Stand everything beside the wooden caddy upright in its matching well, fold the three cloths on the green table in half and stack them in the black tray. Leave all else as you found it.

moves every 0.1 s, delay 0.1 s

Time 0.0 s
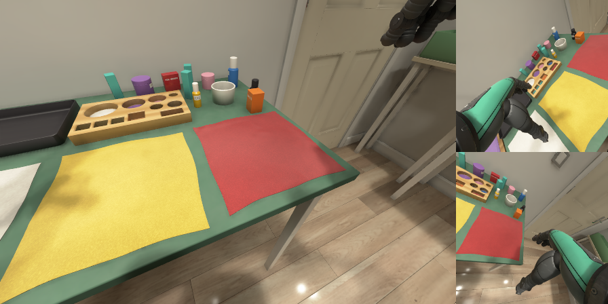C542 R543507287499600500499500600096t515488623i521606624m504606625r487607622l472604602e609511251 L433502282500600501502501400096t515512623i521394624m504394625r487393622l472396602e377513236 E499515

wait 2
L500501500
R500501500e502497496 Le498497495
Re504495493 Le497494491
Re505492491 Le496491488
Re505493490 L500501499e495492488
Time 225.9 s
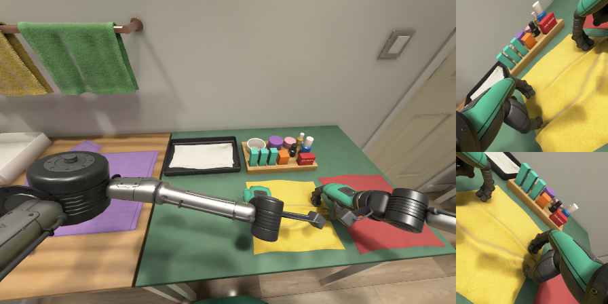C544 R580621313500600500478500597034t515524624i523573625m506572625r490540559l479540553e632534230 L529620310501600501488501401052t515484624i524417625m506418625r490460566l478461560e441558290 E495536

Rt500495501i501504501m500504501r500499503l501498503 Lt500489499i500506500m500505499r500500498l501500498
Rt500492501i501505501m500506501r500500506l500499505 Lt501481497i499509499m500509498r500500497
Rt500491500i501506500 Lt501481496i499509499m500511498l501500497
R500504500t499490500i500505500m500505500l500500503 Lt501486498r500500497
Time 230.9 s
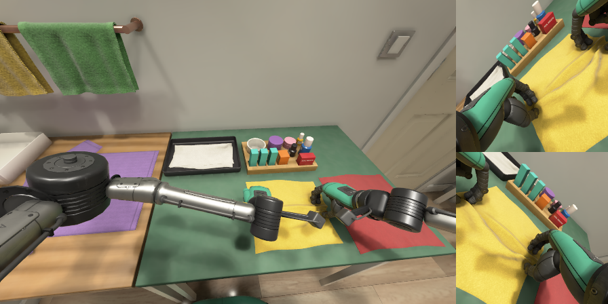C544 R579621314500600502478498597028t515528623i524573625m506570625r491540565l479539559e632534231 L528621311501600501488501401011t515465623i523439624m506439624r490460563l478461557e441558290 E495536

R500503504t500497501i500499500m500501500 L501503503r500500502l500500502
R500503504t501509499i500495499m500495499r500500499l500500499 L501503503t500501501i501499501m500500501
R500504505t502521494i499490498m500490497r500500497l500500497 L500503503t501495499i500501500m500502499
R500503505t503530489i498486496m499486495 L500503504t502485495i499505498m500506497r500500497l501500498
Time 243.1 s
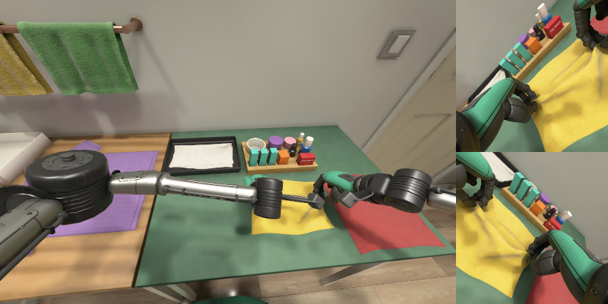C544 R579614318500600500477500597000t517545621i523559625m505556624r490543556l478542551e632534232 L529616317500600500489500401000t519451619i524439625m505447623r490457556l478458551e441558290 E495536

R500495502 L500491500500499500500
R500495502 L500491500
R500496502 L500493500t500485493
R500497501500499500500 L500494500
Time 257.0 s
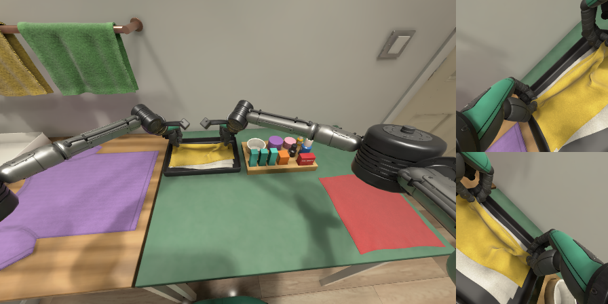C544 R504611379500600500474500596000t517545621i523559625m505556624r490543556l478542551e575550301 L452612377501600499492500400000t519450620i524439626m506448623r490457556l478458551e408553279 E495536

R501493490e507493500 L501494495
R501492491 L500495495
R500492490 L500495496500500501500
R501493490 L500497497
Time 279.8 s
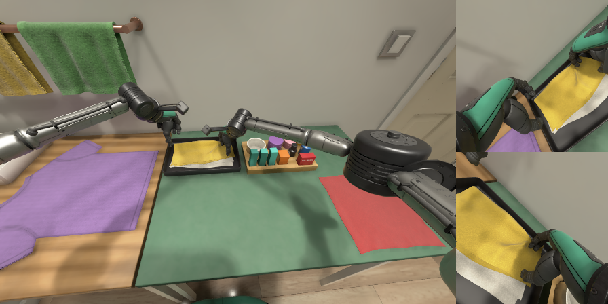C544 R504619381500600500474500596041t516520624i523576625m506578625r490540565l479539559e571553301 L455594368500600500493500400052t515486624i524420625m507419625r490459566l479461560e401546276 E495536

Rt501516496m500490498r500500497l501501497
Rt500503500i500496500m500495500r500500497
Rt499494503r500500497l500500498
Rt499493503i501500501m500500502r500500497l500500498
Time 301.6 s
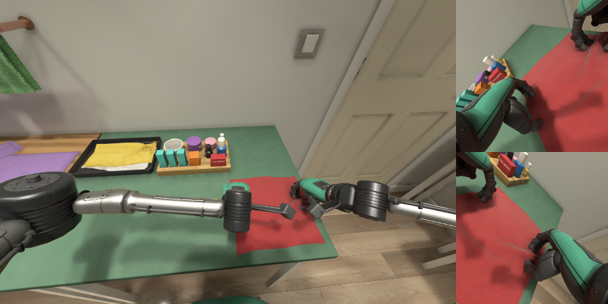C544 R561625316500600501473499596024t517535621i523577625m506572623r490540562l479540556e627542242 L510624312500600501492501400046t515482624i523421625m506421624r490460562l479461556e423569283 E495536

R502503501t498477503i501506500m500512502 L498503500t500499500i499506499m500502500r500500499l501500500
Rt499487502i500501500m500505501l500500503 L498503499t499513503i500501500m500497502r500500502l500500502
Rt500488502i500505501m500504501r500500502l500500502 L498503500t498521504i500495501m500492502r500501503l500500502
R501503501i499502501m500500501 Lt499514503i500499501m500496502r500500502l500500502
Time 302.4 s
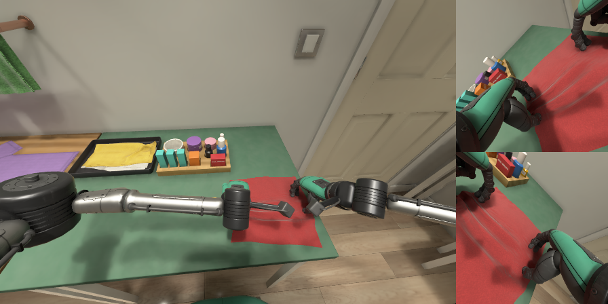C544 R561625317500600501473499596043t516520625i524578626m506577625r490540566l479540560e627543243 L510624313500600501492501400039t515479624i524425625m506424625r490460565l479461559e422569282 E495536

R502504500t499503499 L498504502t500498500m500501500r500499501
R502504501t500513498i499493499m500494499r500500498l500500498 Lt500491499i500504499m500503499r500499499l500500498
Rt501523495i499490499m500490497r500500497 Lt501482497i499507499m500506498r500500497l501500497
R502503502t501530491i499487497m499486495r500500497l501500497 L498504502t502474493i499511498m500510497r500500497
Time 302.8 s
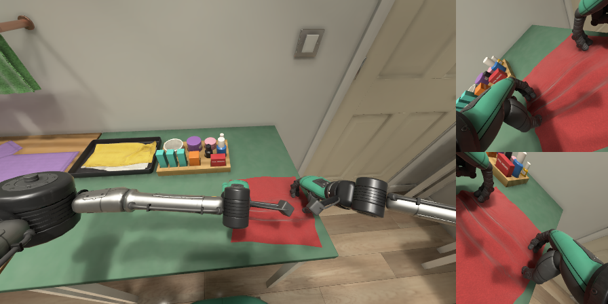C544 R561625317500600501473499596039t516520624i523574625m506575625r490540566l479540559e627543243 L510624313500600501492501400039t515480624i524427625m506425625r490460566l478461559e422569282 E495536

R502503504t502529490i499488497m499488496r500500497 L498504504t502471491i499513497m500511497r500500497l501499497
R501502503t498485504i501503501m500504503r500500502l500500502 L498504503t501483494m500509498r500500497
R501502501t497475508i501508503r500500502l500500502 Lt500499501i499506499m500503500r500500497l500500498
R500499499t497474507i502511503r500501503 L500499499500500500500t499506504m500500501r500500497l500500498
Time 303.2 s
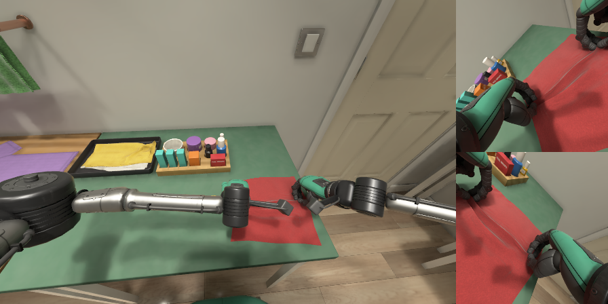C545 R563623318500600501473499596001t517546618i523562623m506562622r490540563l479540557e628540244 L511622314500600501493501400000t517452617i523437623m506438622r490460562l479460555e424566281 E495536

Ri502510503m501506502r500500502l500500501 Lt499504503i499504500m500501501r500500497l500500498
Rt499489502i501508502 Lt500500501i500504500m500502501l500499498
Rt500492501m500503501 Lt500498500i500504500m500503500r499499498l500499498
Lt500497500i500504500m500503500
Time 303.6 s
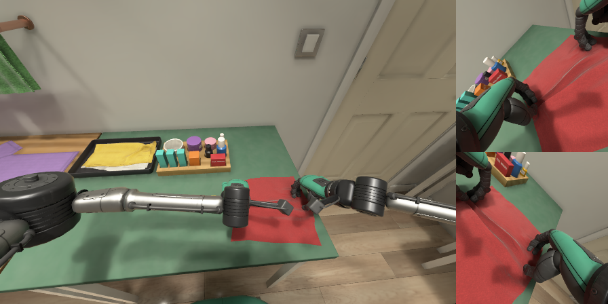C545 R563622318500600501473499596030t515525624i524570626m507570625r490540566l479539559e628540244 L511622314500600501493501400001t517456620i523440623m506439623r491460558l479460553e424566282 E495536

Rt500493501 Lt499499500i500503500r500499499l500499499
Ri501504500 Lt499501501i500502500m500500501r500499499l500499499
Ri501503500 Lt499503502i500501500
Lt499505502i500500501m500499501r500498499
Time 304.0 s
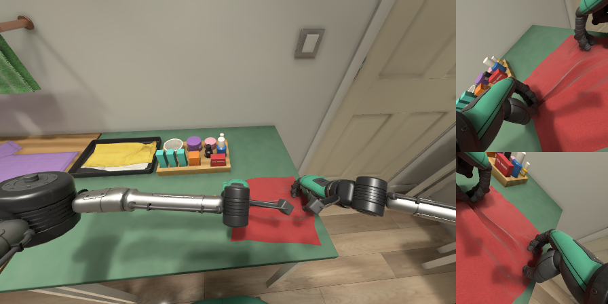C544 R561625318500600501473499596034t515522625i524572626m506571626r490540566l479539559e627543243 L510624314500600501492501400000t517456621i523442624m506441623r490459557l478458551e422569282 E495536

Rt500496500i500500499m500501500 Lr500499501l501501501
Ri499499500 Lr500500502l501501502
Ri499498500 Lt499503501r500501503l501501503
Rt500497501i499497500 Lt499504501r500501503l500501503
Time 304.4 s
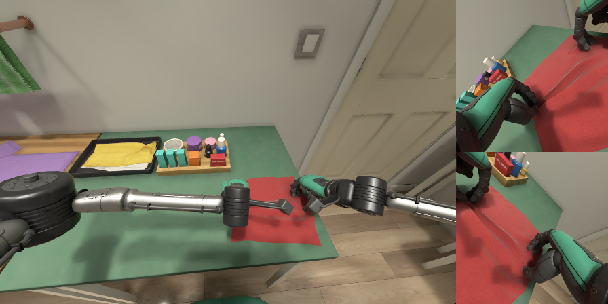C545 R563622318500600501473499596035t515522624i524573626m506571625r490540566l479539559e628540244 L511622314500600501493501400003t516459622i523442625m506440624r490458558l479459552e424566282 E495536

Rm501500500 Li500499500r500501503l500501503
Rt501498500i500497499 Lt499504501m500499500r500501503l500501503
Rm500499500 L500501501m500499501r500501503
Rt500498500 L500500502l500500502
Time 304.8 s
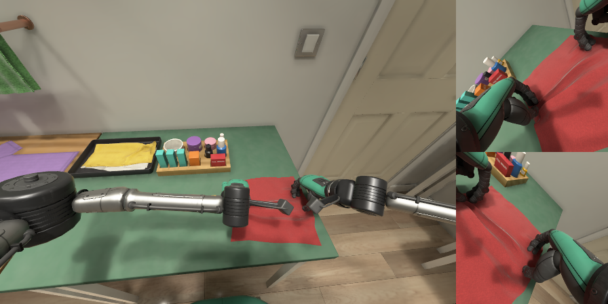C545 R563622318500600501473499596033t515522624i524570625m507571625r490540566l479539559e628540244 L511622314500600501493501400006t516461623i523442625m506440624r490459562l479460556e424566282 E495536

L500500504i501498501r500500502
Rt500499501 L500500506t499503501
Rm499499500 L500499507l501500501
Rt500499501m499498500 L500499508i500499500
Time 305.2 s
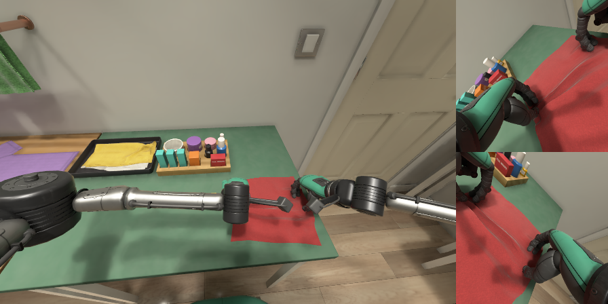C544 R561625318500600501473499596033t515522624i524569625m506571625r490540566l479539559e627543243 L510624316500600501492501400009t516464624i524441625m506440625r490460564l478460558e423569282 E495536

L500499508m500499500r500500501
Rt500499500m500499500 L500499508t499504500i500498500r500500502l500501501
Rm501500500 L500499506t499510500i500493500m500494500
Rt501500500m501501500 L500499505499500500500t499515500i500490500m500491500
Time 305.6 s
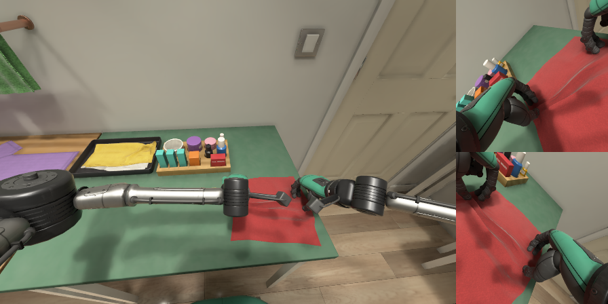C545 R563622318500600501473499596031t515523625i524569625m506569625r490540566l479539559e628540244 L511621319500600501493501400013t515467624i524439625m506438625r490460566l479461559e424565282 E495536

L500499504t499514500
Lt500507500
Lt500499500m500499500
hold
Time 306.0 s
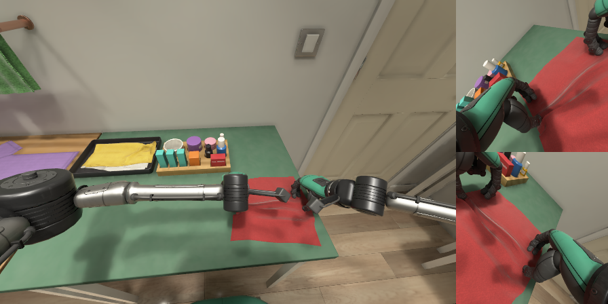C545 R563622318500600501473499596031t515523625i524569625m507570625r490540566l479539559e628540244 L511621320500600500493500400035t514480624i524430625m506430625r490460566l479461559e424565282 E495536

Lt500497500
hold
Li500499500
Rt500501500
L500499500t500502500i500497500m500497500
R500501500m499501500 L500498500i500498500
R500499499t500499500i500502501m499502500 L501497501t500503500i500498500
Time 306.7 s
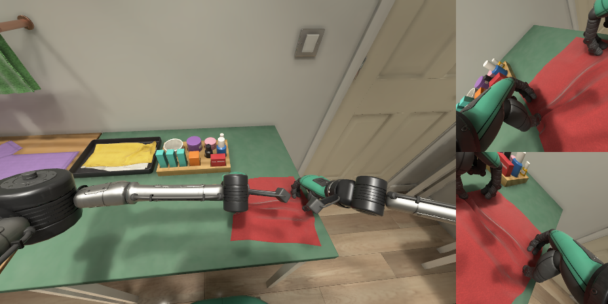C545 R563622318500600501473499596031t515523625i524569625m506570625r490540566l479539559e628540244 L511620320500600500493500400036t515478624i524428625m506428625r490460566l479461559e424565283 E495536

R500498499501500501500 L501497500t500504500i500497500m500496500
R500496499t500498499i500502500m500502500 L500496499501500501500t500503500i500498500m500498500
R500495499t500498500i500502500m501502500 L500496498t501505500i500495500m500495500
R500495498m501501500 L500496498t501502500i500498500m500498500
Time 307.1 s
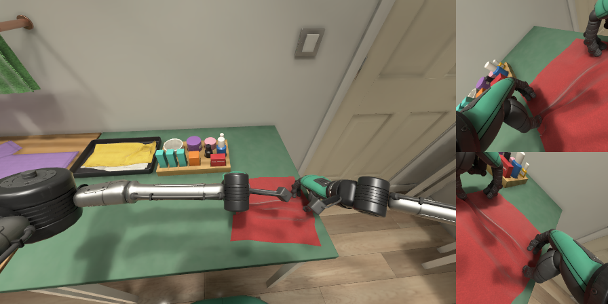C545 R563621318499600501473498596034t515522624i524572626m506572625r490540566l479539559e628539243 L511619319500600501493501400042t514481624i524425625m506425625r490460566l479461559e424565282 E495536

R499495498t500495500i500505500m500504500 L500497498t500506500i500494500m500494500
R499496497t500498500i500502500m500502500 L499497498t500502500i500498500m500498500
R499496497t500493500i500506500m500506500 L499497498t500506500i500494500m500494500
R499497497t500498500i500501500m500501500 L500496497t500502500i500498500m500499500
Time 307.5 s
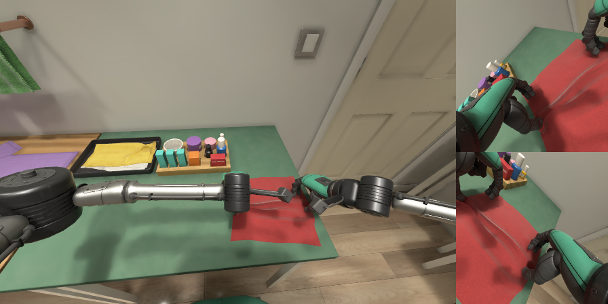C545 R562620317499600502473498596042t515518624i524575626m506575625r490540566l479539559e629539242 L511618319499600501493501400051t515486624i524420625m506420625r490460566l479461559e424564283 E495536

R499497497t500494500i500506500m500506500 L500497497t500506500i500494500m500495500
R498497497t500499500i500501500m500501500 L500497498t500502500i500499500m500499500
Rt500494500i500506500m500507500 L499498499t500504500i500496500m500496500
R499499499t501493500i500507500m500507500
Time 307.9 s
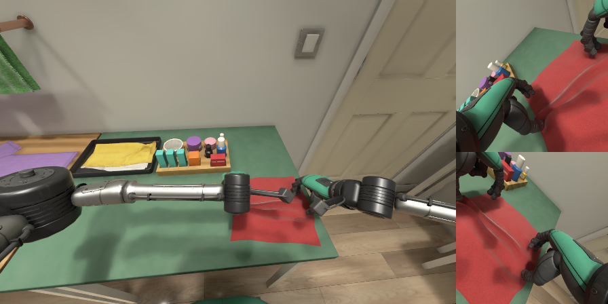C545 R562618316499600502473498596051t514514624i524580626m506580625r490540566l479539559e629538241 L511617318499600501493501400060t515490624i524416625m506416625r490460566l479461559e424564283 E495536

hold
L500500499
Rt500499500
hold
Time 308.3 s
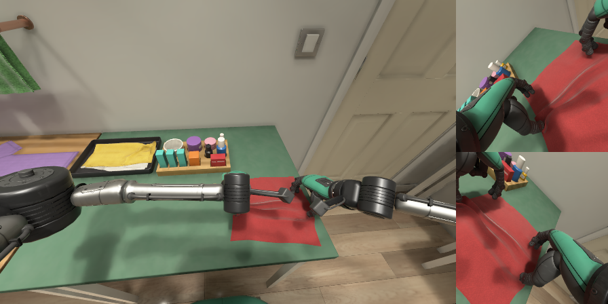C545 R562618316499600502473498596064t515507624i524587626m506587625r490540566l479539559e629538241 L511617317499600501493501400064t515492624i524413625m506414625r490460566l479461559e424564283 E495536

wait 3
L500499499
L500498499
R500500500501500500500 L500497497
Rt500501500i500501500 L500496496500501499500
R500501499i500499500 L500496493
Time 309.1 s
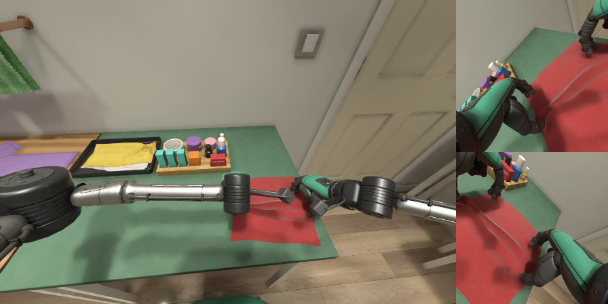C545 R562618316499600502473498596064t515507624i524587626m506587625r490540566l479539559e629538241 L511616317499600501493501400064t515492624i524413625m506414625r490460566l479461559e424564283 E495536

R500502499 L499497492e498497501
L500499491
R500502500i500501500 L500501491
Ri499500500m500499500 L500504491499500500500
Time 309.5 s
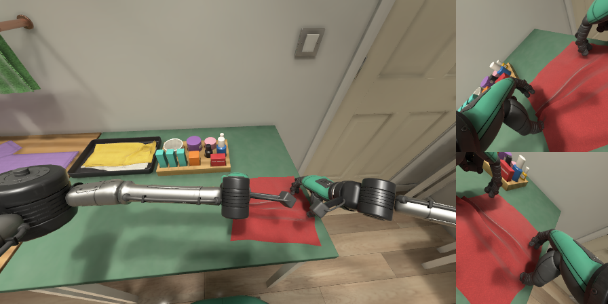C545 R562619315499600502473497596063t515508624i524586626m506587625r490540566l479539559e629538241 L511615314500600501492501400064t515492624i524413625m506414625r490460566l479461559e423563283 E495536

R499502500 L500505493
Ri500499500 L500507496
R500502500 L500508497
L500508498
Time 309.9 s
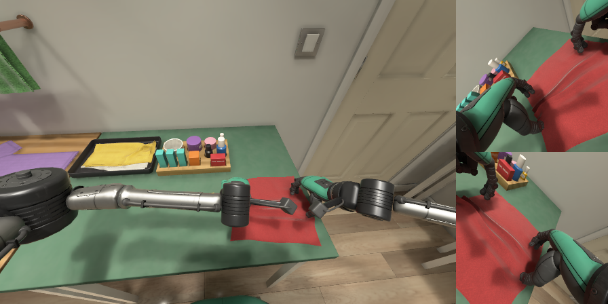C545 R561620315499600502473497596063t515508624i523586626m506586625r490540566l479539559e629539241 L511617311500600500492501400064t515492624i524413625m506414625r490460566l479461559e423564282 E495536

R500501500 L500507499
L500505500
L500503500
R500500499
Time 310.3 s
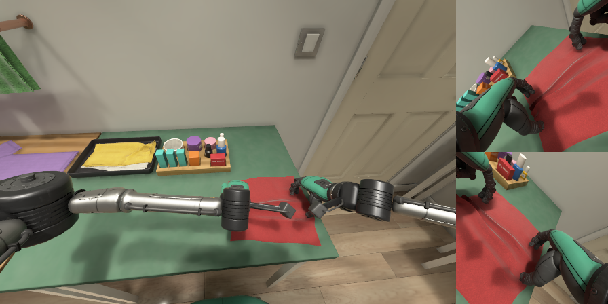C545 R562620316499600502473498596063t515508624i524586626m506586625r490540566l479539559e629539241 L511620311500600500492500400064t515492624i524413625m506414625r490460566l479461559e423566281 E495536

hold
hold
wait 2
R500500500
R500502500
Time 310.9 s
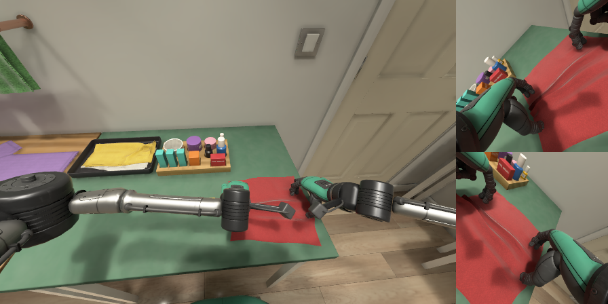C545 R562620315499600502473498596063t515508624i524586626m506586625r490540566l479539559e629539241 L511620311500600500492500400064t515492624i524413625m506414625r490460566l479461559e423566281 E495536

R500503500
R500503500
R499503500
R499503500
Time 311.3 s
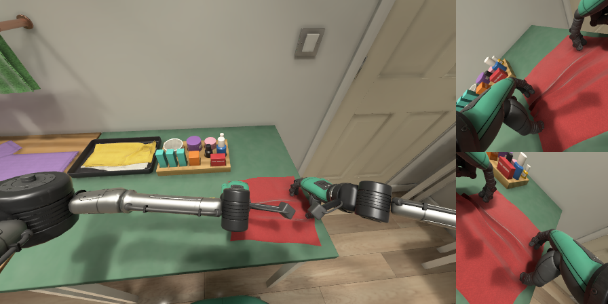C545 R562621315499600502473498596063t515508624i524586626m506586625r490540566l479539559e629539242 L511620311500600500492500400064t515492624i524413625m506414625r490460566l479461559e423566281 E495536

R500503500
R500502500
R500503500
hold
R501502500
hold
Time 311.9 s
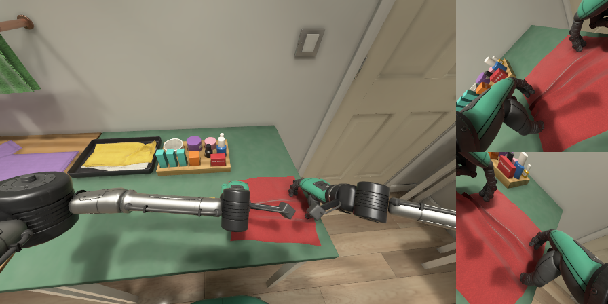C545 R561622316499600502473498596063t515508624i524586626m506586625r490540566l479539559e629539243 L511620311500600500492500400064t515492624i524413625m506414625r490460566l479461559e423566282 E495536

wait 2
Rt500501500 Lt500502500i500499500m500499500
L500500501i500498500m500498500
L501500502501500500500t500504500i500496500m500496500
L501500503t500502500i500498500m500498500
L501500504502499500500t500506500i500494500m500494500
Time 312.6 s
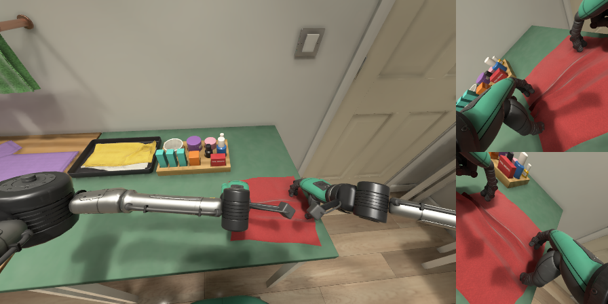C545 R561622315499600502473498596063t515508624i524586626m506586625r490540566l479539559e629539243 L511620311500600501492501400070t515495624i524411625m506411625r490460566l479461559e423566282 E495536

L500500505t500502500i500498500m500498500
L501500504502500500500t500507500i500494500m500493500
Rt500501501 L501499504502500500500t500502500i500498500m500498500
L501499504t500507500i500493500m500493500
